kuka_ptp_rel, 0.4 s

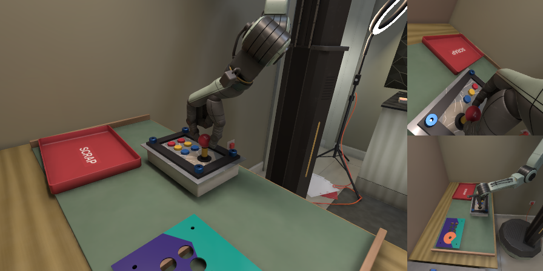R joints -57 24 70 -35 -107 108, 457 362 925, 0 0 -100, 54 -84 0, 17, tips 20 31 149, 20 82 150, 8 52 90, -13 48 80. Torso joints 813. Base. Camera 608 860 1166, -26 -87 -41, -96 27 3

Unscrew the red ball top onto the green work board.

PTP_REL {A1 -0.23, A2 -8.54, A3 12.90, A4 -1.89, A5 11.50, A6 -22.67}
GRIP(0.0)
SET_thumb({thumb_x 0.6, thumb_y 8.8, thumb_z -2.7})
SET_index({index_x 1.2, index_y -8.6, index_z -2.5})
SET_middle({middle_x 0.1, middle_y 0.1, middle_z -3.0})
SET_ring({ring_x 0.0, ring_y 0.0, ring_z -3.1})
